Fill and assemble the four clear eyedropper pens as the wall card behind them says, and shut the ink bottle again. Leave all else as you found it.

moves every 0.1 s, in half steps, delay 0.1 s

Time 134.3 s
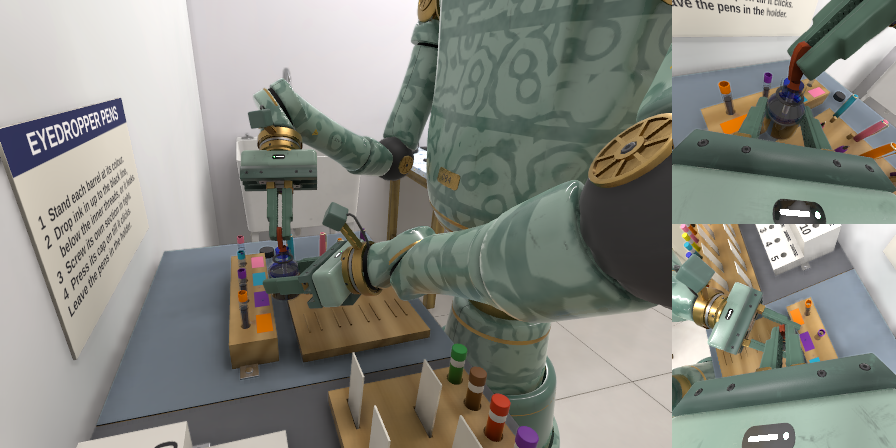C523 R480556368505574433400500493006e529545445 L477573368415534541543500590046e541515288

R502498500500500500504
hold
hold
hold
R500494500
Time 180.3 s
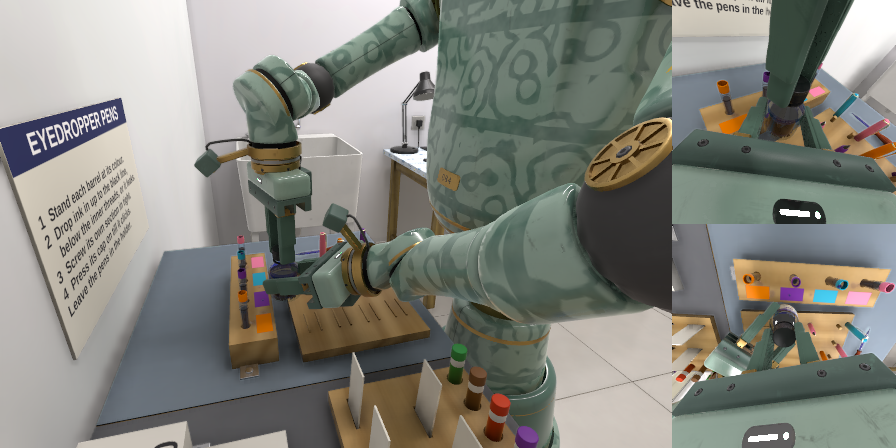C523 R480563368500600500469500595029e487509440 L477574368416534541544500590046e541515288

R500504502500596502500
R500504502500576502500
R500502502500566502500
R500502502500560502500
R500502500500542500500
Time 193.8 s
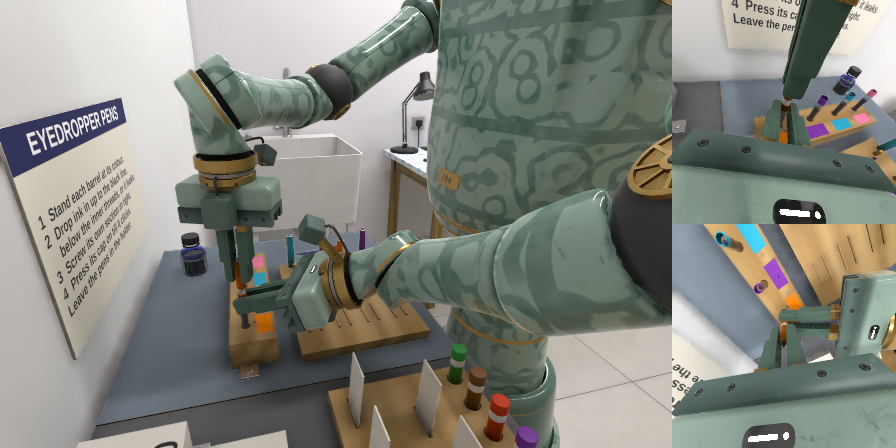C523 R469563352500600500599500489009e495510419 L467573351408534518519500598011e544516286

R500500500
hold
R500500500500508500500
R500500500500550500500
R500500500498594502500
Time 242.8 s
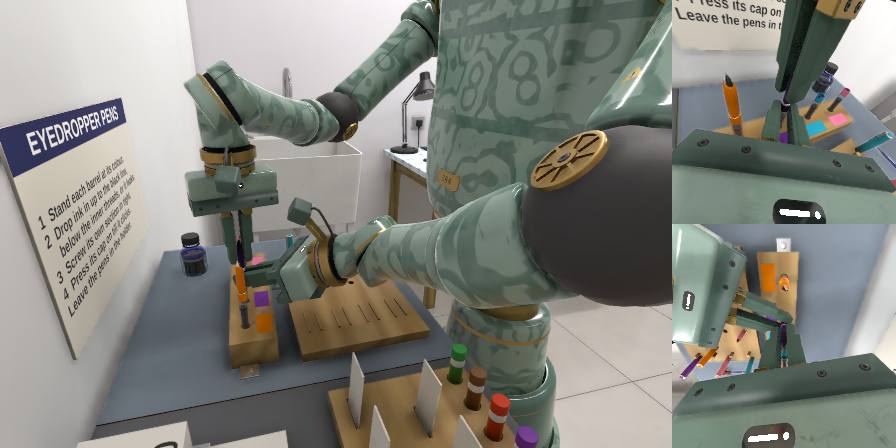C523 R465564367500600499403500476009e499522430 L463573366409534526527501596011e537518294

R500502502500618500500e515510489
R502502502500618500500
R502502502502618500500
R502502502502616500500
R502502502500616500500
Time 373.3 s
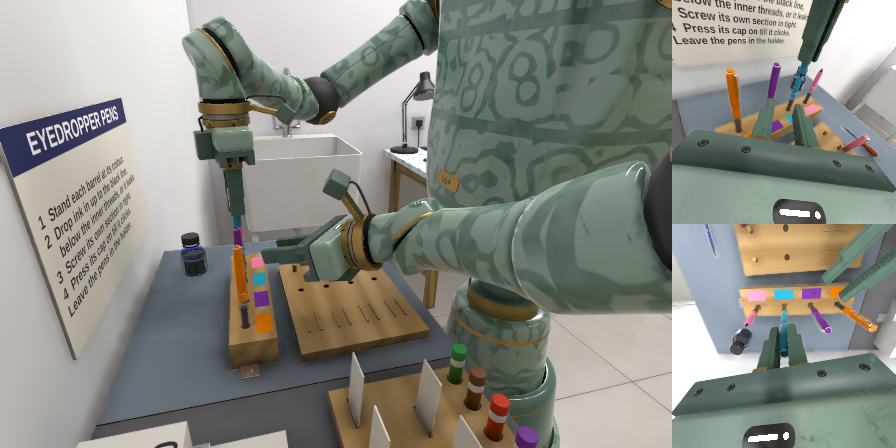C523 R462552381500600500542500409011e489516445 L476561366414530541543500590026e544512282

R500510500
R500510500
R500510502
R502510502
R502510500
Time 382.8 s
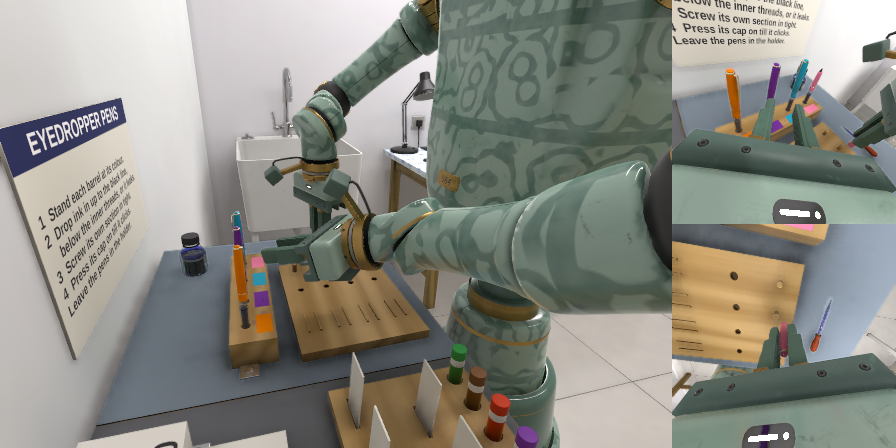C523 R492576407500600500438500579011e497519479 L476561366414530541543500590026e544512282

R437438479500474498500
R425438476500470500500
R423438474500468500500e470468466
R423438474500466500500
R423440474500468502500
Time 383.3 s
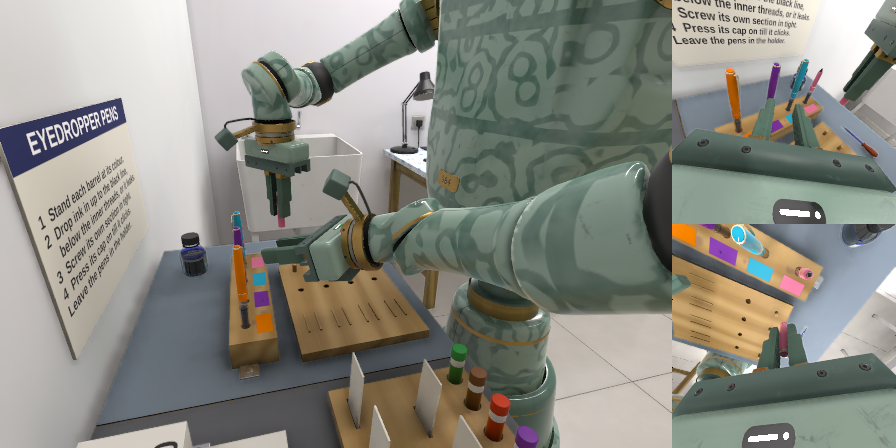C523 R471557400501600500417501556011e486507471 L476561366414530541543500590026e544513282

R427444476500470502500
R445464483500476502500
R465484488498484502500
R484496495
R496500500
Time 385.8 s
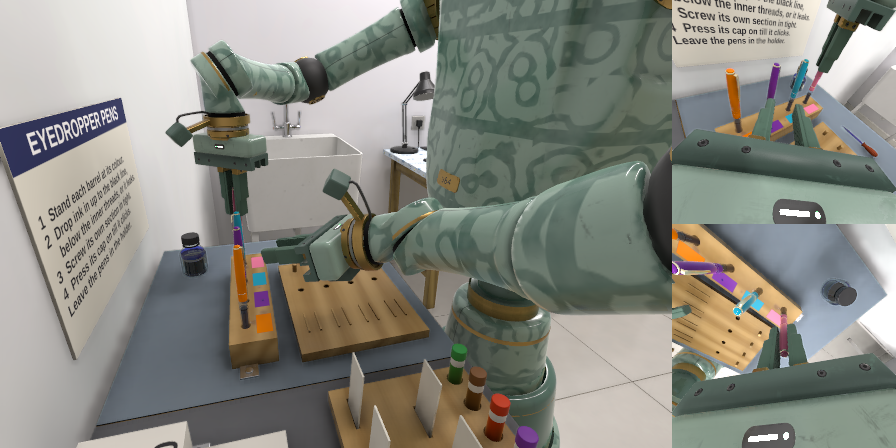C523 R458558396500600499408500540011e485507463 L476561366414530541543500590026e544513282

R502510500
R500510500e506512494
R500510500
R502510500
R500510500
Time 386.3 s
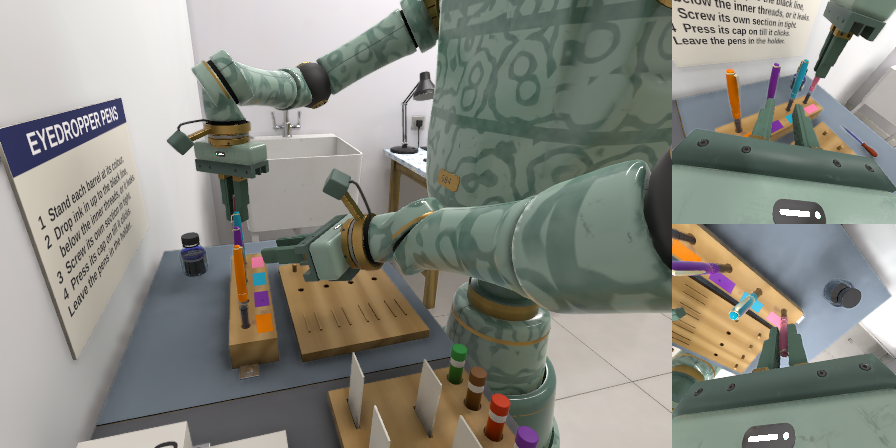C523 R458561395500600499408500540011e486509463 L476561366414530541543500590026e544512282

R500500500
hold
hold
hold
hold
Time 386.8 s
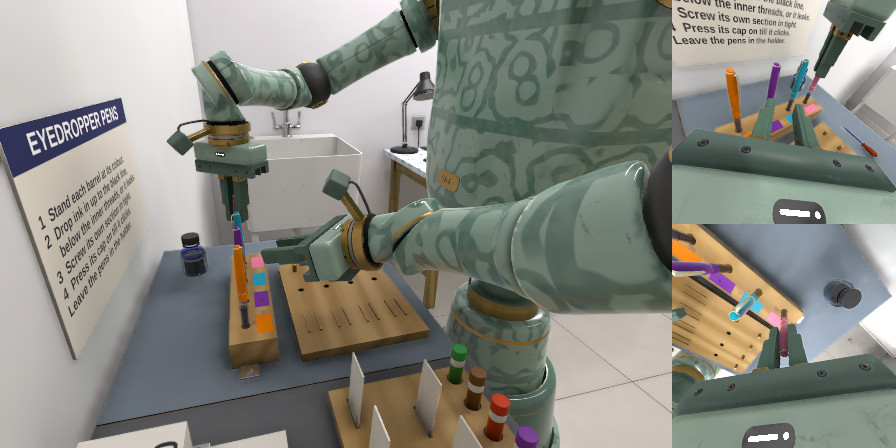C523 R458561395500600499408500540011e486509462 L476561366414530541543500590026e544512282

hold
L491506524500496498500
L480514547500492498500
R500500502 L473520565498488498500
L470524577498484496500
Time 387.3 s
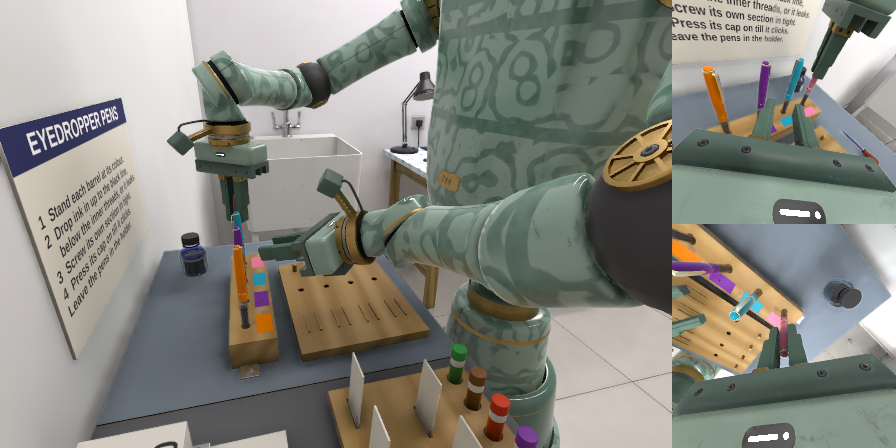C523 R458561395500600499408500540011e486509463 L472564375412531537539500592026e539518291

L468524581498484496500
L468524577498486496500e471534595
L471520559498490496500e476520577
L472516541500492498500e483512557
L469514525
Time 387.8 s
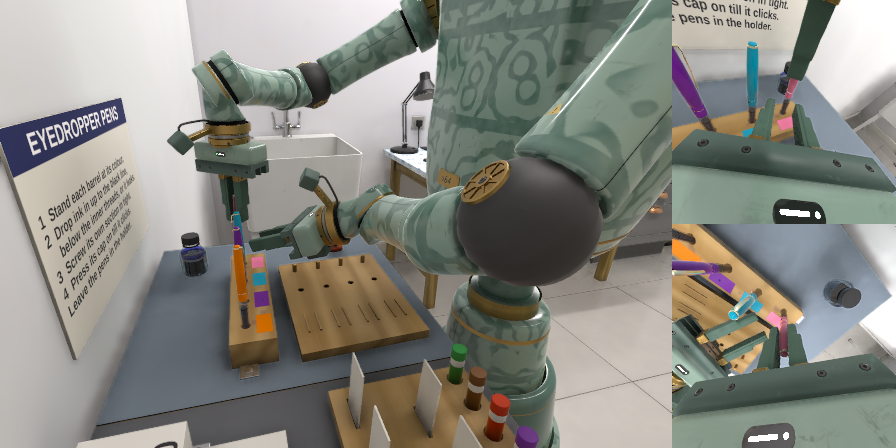C523 R458561396500600499408500540011e486509463 L464570391410534527528500596026e534526311

L467512516
L467512512
L470510509
L482506505
hold
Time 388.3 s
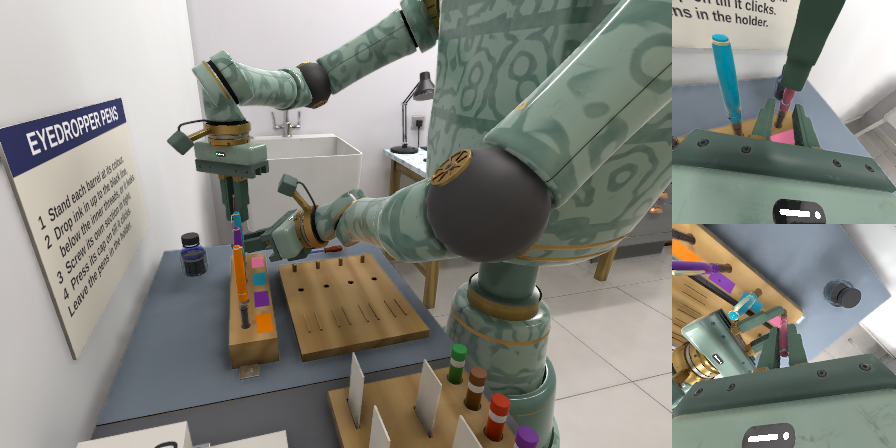C523 R458561396500600499408500540011e486509463 L455573395410534526527500596026e530526320

hold
hold
hold
L500500500500500500474
hold
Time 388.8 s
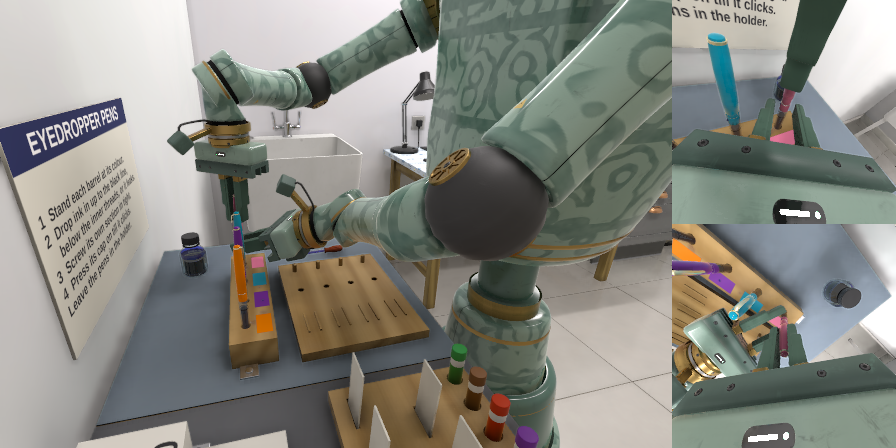C523 R458561396500600499408500540011e486509463 L455574395410534526527500596021e530526320

hold
L502498500
hold
hold
hold
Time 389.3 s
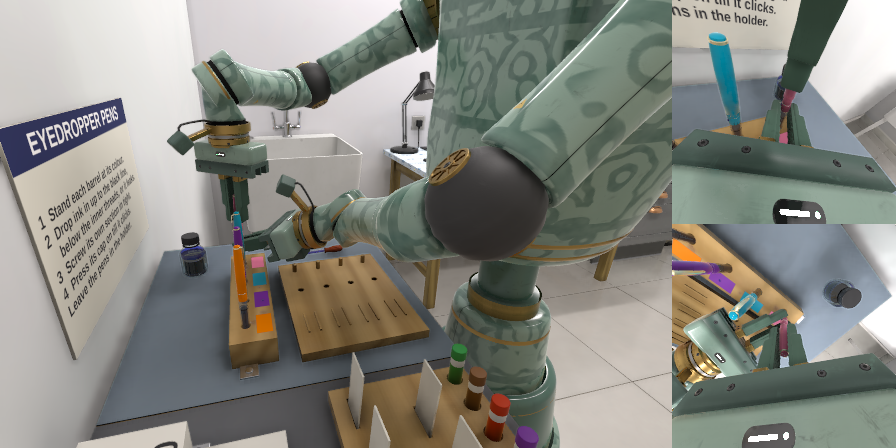C523 R458561395500600499408500540011e486509463 L455574395410534526527500596011e530526320

hold
R502490500
R502482500502500500500
R504486500504500504500
R504494498
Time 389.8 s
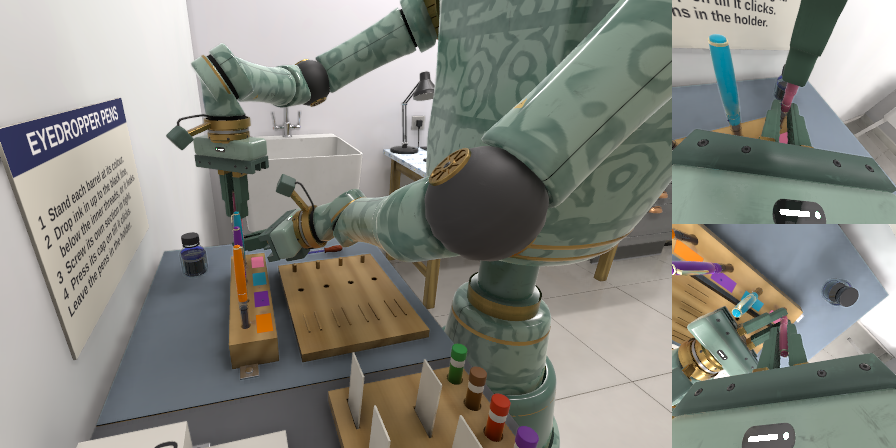C523 R458558395498600501408498540011e485507463 L455573395410534526527500596011e530526320

R502498500498500496500
R500498500495500488500
R500500500498500498500
R504500500504500510500
R504498500504500506500
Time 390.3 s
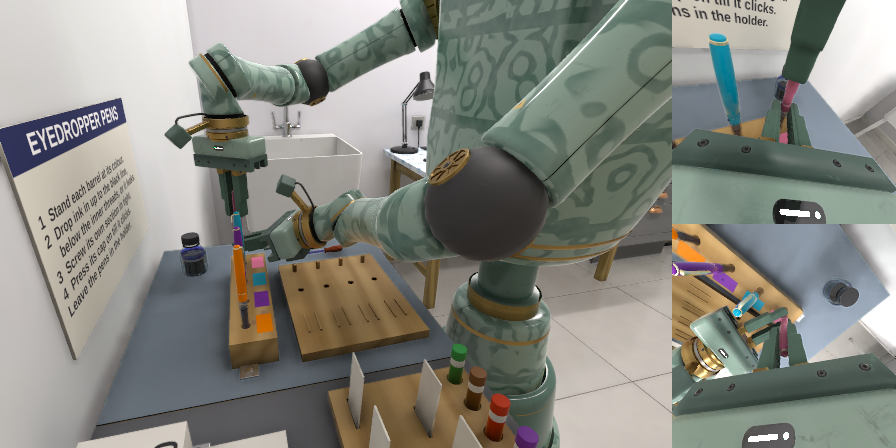C523 R458558395498600500408498540011e485507463 L455573395410534526527500596011e530526320

R502498500498500496500
hold
hold
hold
L500500500500500500515
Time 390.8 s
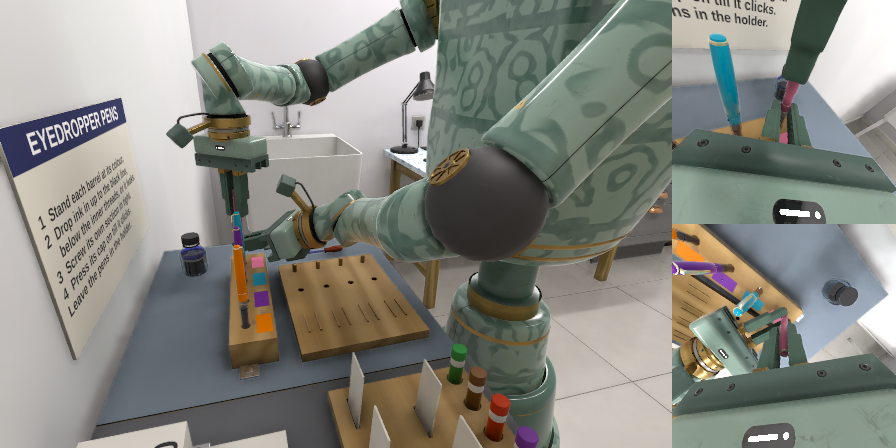C523 R458558395500600500408500540011e485507463 L455573395409534526527500596011e530526320

hold
hold
hold
hold
hold
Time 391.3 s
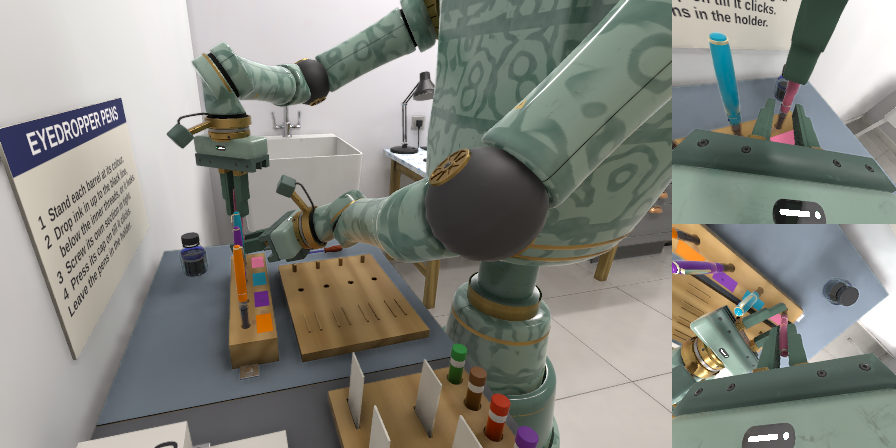C523 R458558395500600500408500540011e485507463 L455574395409534526527500596026e530526320

L506498500
L524490493
L543482486
L549478474500502500500
L546476462500506502500
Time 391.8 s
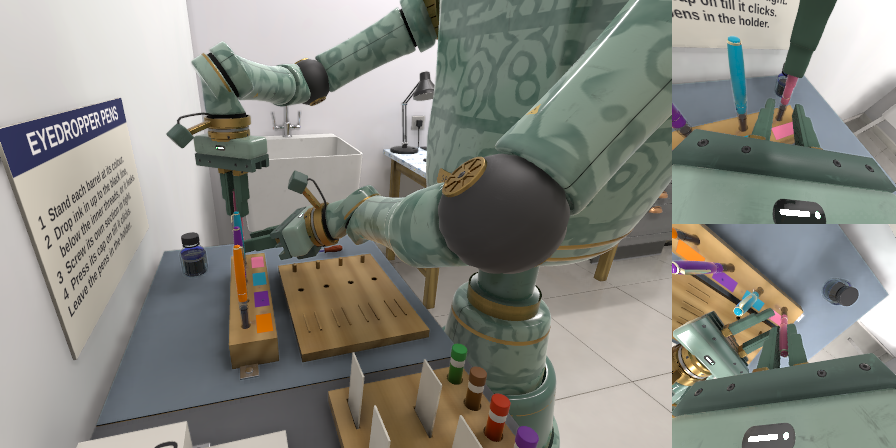C523 R458558395500600500408500540011e485507463 L463570392410534526528500596026e533526313

L541476442500510502500
L538474424502514504500
L536472418502516504500e527452401
L534474418502516504500e531448407
L527478431502512504500e534456426
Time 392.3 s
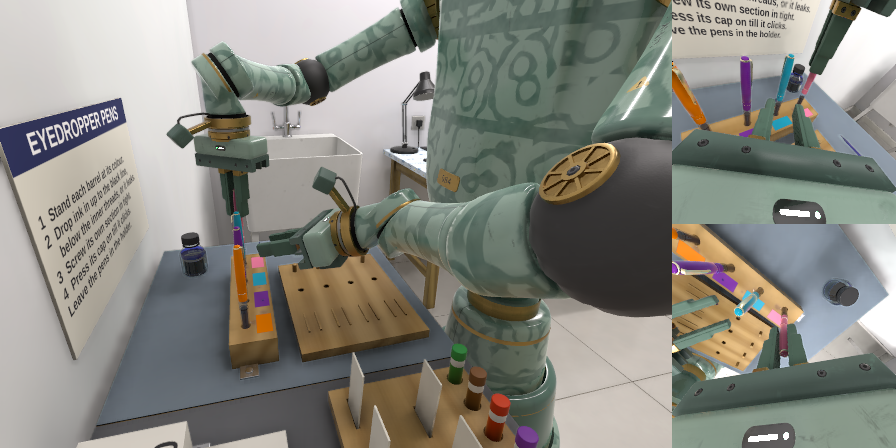C523 R458558395500600500408500540011e485508463 L473563373413532537539500592026e540517289

L520482451502510504500
L511490475
hold
hold
hold
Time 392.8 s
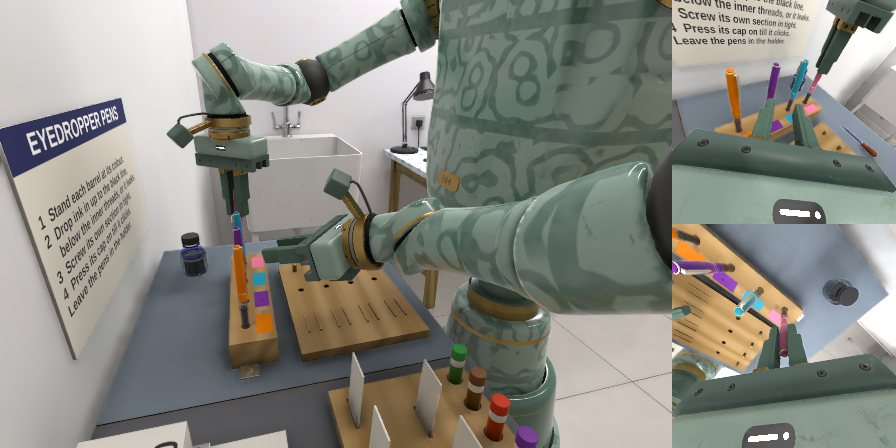C523 R458558395500600500408500540011e485507463 L476561366414530541543500590026e544513282

hold
R500500500500494500500
R500502500500470500500
R500504500500450500500
R502506500500462500500
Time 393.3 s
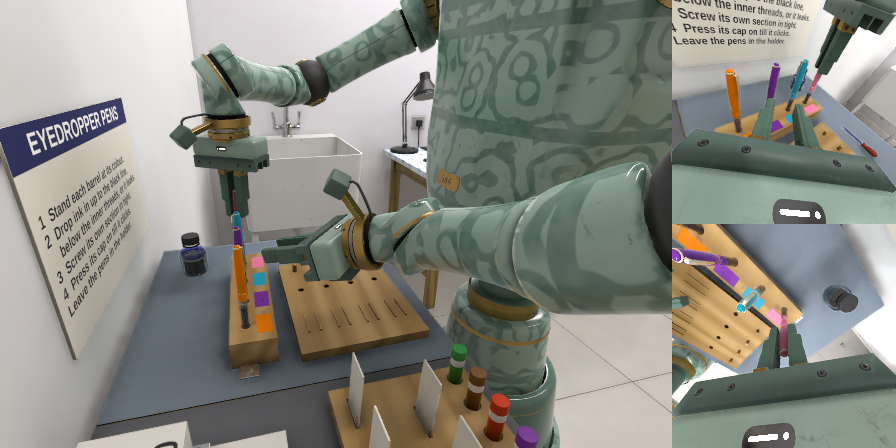C523 R458559395500600500402500521011e485508463 L476561366414530541543500590026e544513282

R502508500
R500510500
R500510502
R500510502
R500508500
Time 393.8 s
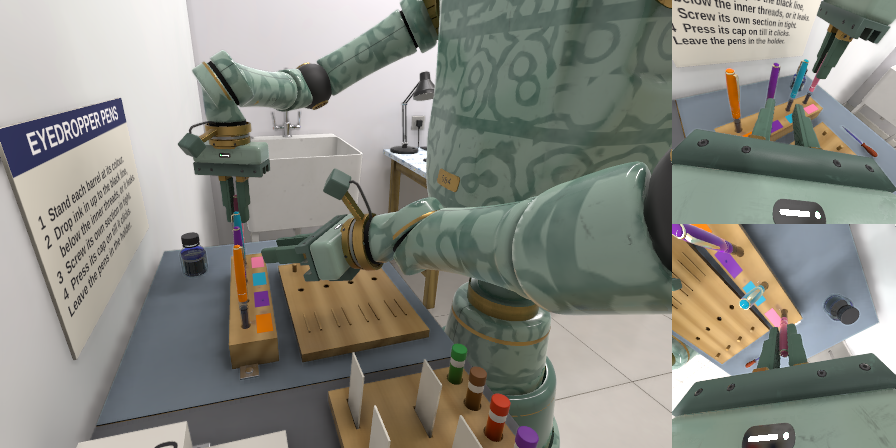C523 R458561396500600500401500515011e486510462 L476561366414530541543500590026e544513282

R502506500
R502502500
hold
hold
R500500500500500500510
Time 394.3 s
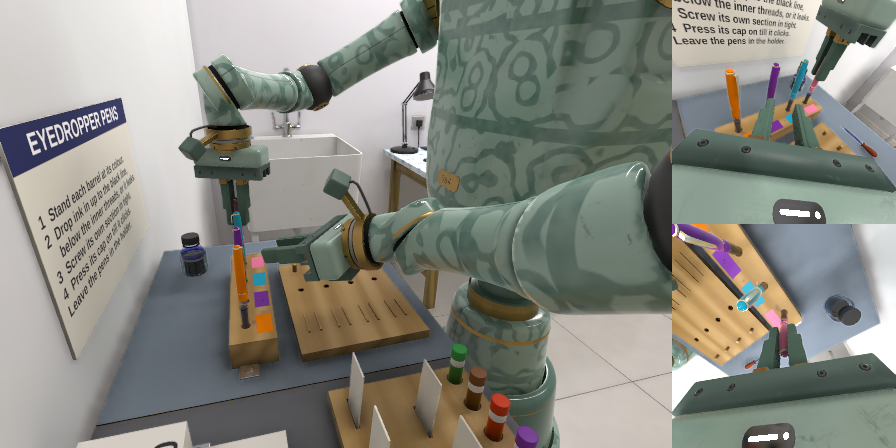C523 R458562395500600500401500515011e486510462 L476561366414530541543500590026e544513282

R502500500500500500509
hold
hold
R500484500
R500458500
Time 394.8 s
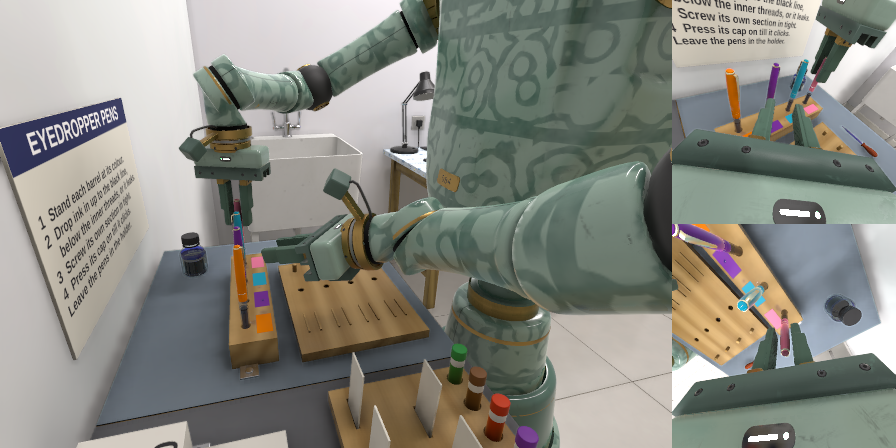C523 R458561395500600499401500515020e486510462 L476561366414530541543500590026e544513282

R500444500
R500444500
R500458500
R500480500
hold
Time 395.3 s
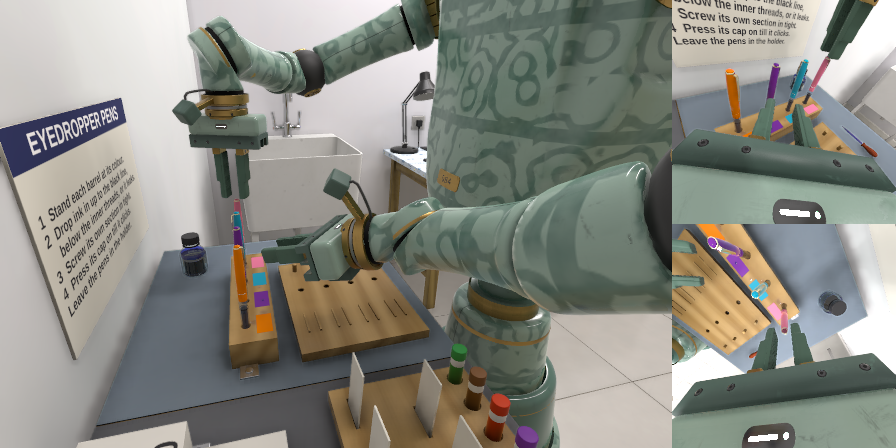C523 R458549395500600500401500515020e483503463 L476561366414530541543500590026e544513282

hold
R502498500500500500480
hold
hold
hold
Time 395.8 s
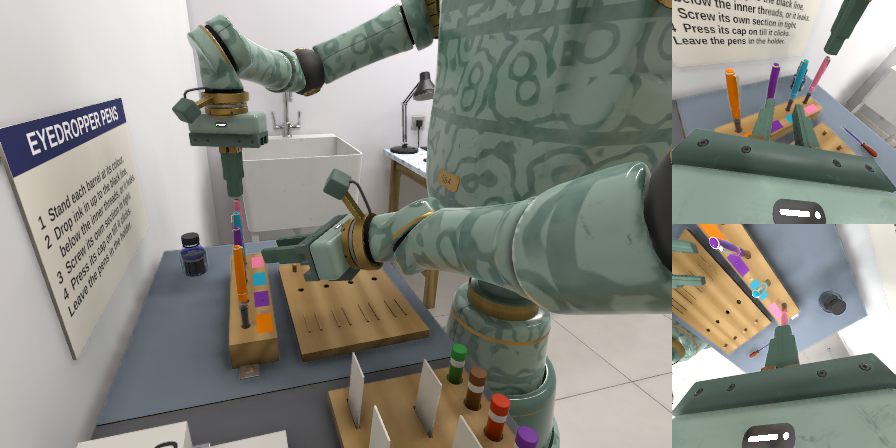C523 R458549395500600500401500515000e483502463 L476561366414530541543500590026e544513282

hold
R500500502
R500502502
R500504500
R502510500e504512494
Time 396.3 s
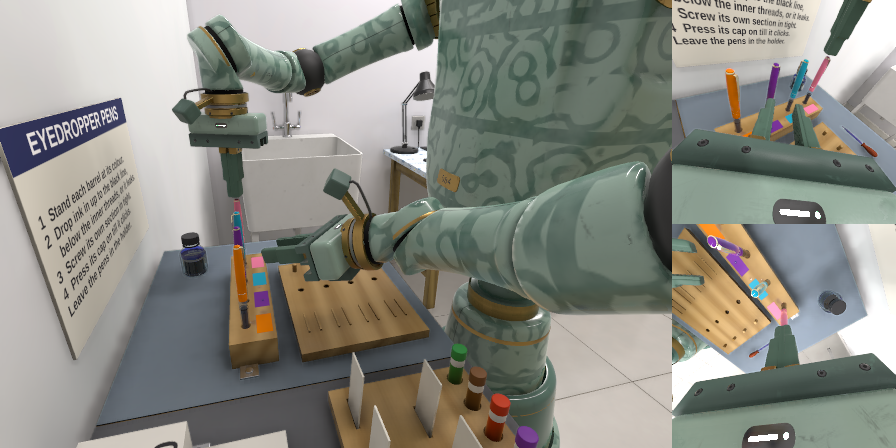C523 R458550396500600500401500515000e483503463 L476561366414530541543500590026e544513282

R502516500e508518496
R502520500
R502524500
R502526502
hold
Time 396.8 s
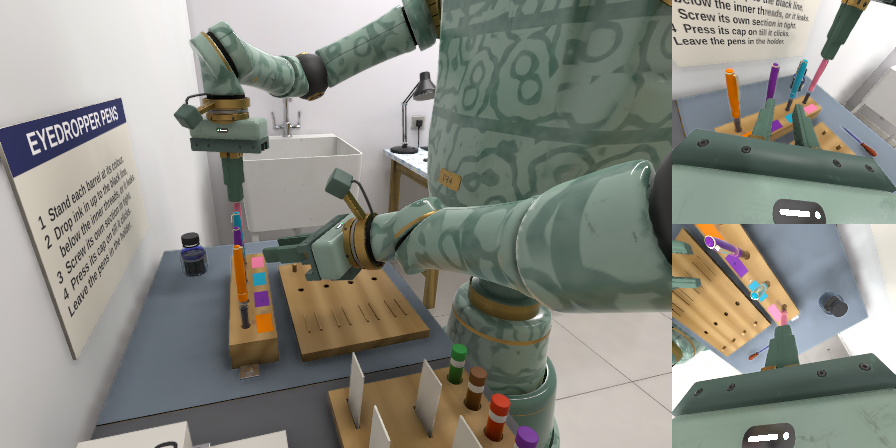C523 R458551395499600499401499515000e484505463 L477561366414530541543500590026e544512282

R500518504
R502506502
R502496502
R500486502
R500482500
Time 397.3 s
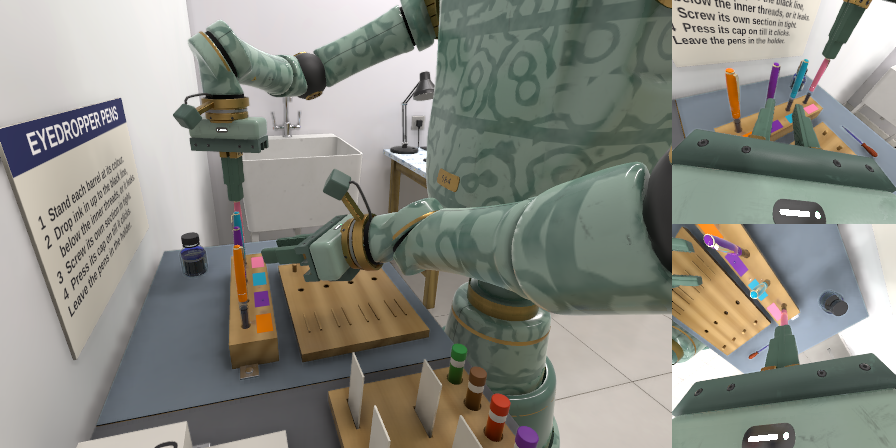C523 R458550396500600500401500515000e483504463 L476561366414530541543500590026e544513282

hold
R502498500
hold
hold
hold
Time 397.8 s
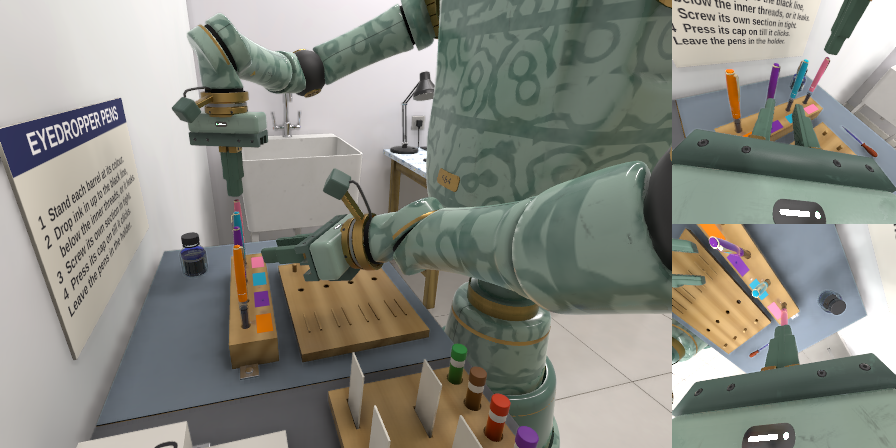C523 R458549396500600500401500515000e483503463 L476561366414530541543500590026e544513282

hold
R506480508500500500540 L511490483500500500524
R511464523500500500540 L522480463
R526476549500500500540 L531474447
R538496576500500498516 L533472444
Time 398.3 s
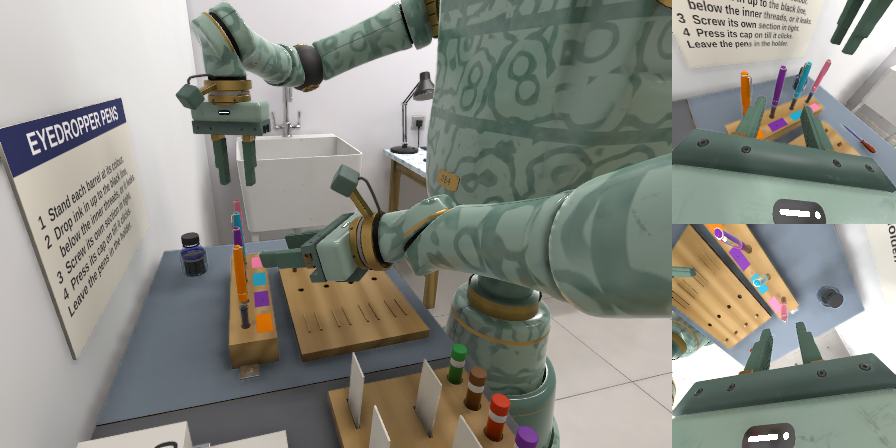C523 R461545401500600500401500515043e483500470 L480558359414530541543500590050e550508276

R544504590 L528476451
R544506588e536504588 L520482465
R537506572 L509490480
R527504553 L502496494
R515502529
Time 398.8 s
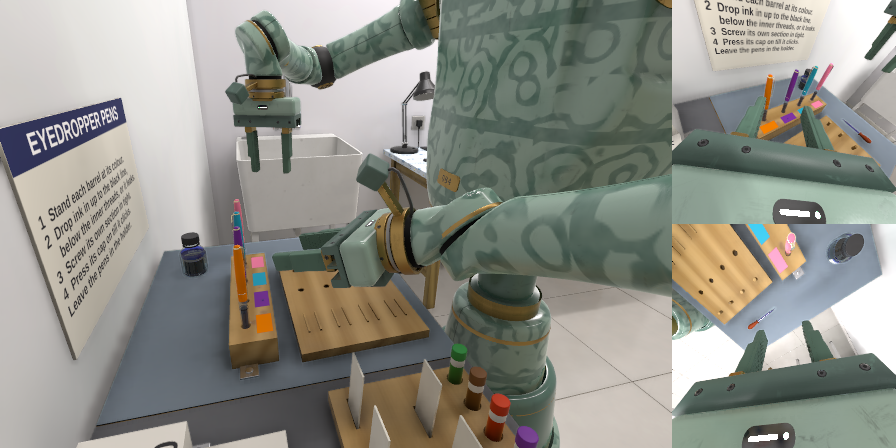C523 R471546421500600499401500515050e491500491 L485554351414530541543500590050e557503270

hold
hold
R500500500
hold
hold
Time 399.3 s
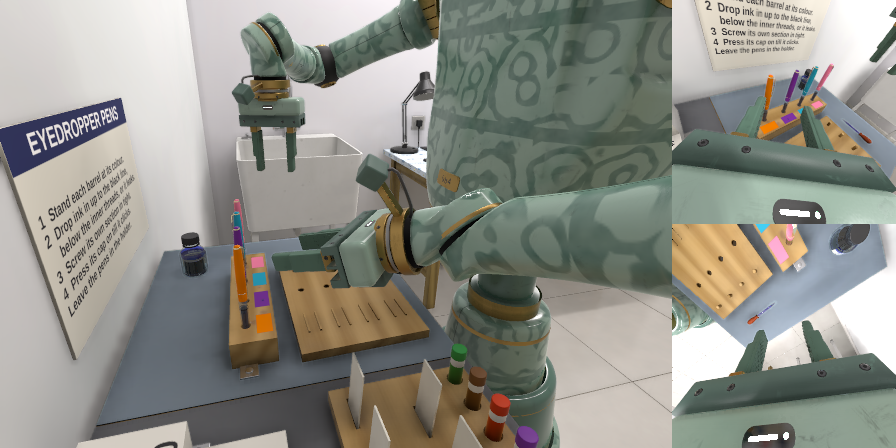C523 R471546423500600500401501515050e492500492 L485554351414530541543500590050e557503270

hold
hold
hold
hold
hold
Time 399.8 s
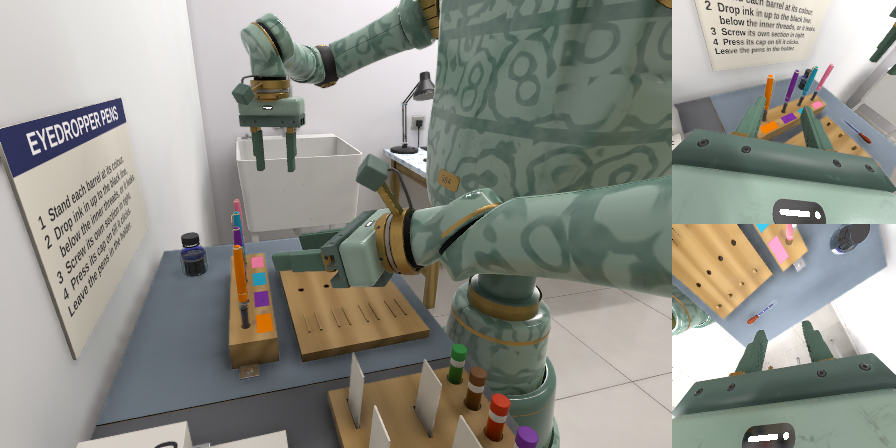C523 R471546423501600500401501515050e492500492 L485554351414530541543500590050e557503270

hold
hold
hold
hold
hold
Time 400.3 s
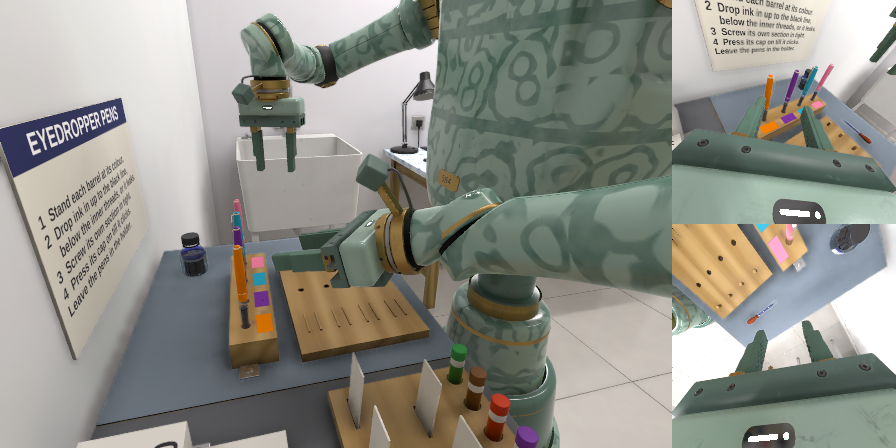C523 R471546423501600500401501515050e492500492 L485554351414530541543500590050e557503270

done
